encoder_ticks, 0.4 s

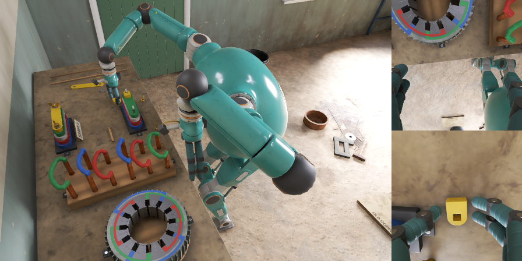R joints 120 83 -100 109 -81 71 -57, 493 -283 22, 0 0 -100, 28 -96 0, 41, tips 0 -29 145, 12 28 146, -12 29 147. L joints 127 121 -56 130 -47 113 -41, 269 357 271, 0 0 -100, 0 -100 0, 126, tips 0 75 145, 12 -74 147, -12 -74 147. Torso joints 372. Base. Camera 391 832 846, -20 -69 -70, -97 25 3
3411,2989,913,3294,1128,2858,1400,41,0,-29,145,12,28,146,-12,29,147,3497,3424,1412,3531,1510,3337,1583,126,0,75,145,12,-74,147,-12,-74,147,372,0,0,2048

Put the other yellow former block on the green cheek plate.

3408,2989,913,3294,1126,2856,1401,31,0,-25,145,12,24,146,-12,24,147,3497,3424,1412,3531,1510,3337,1583,126,0,75,145,12,-74,147,-12,-74,147,372,0,0,2048
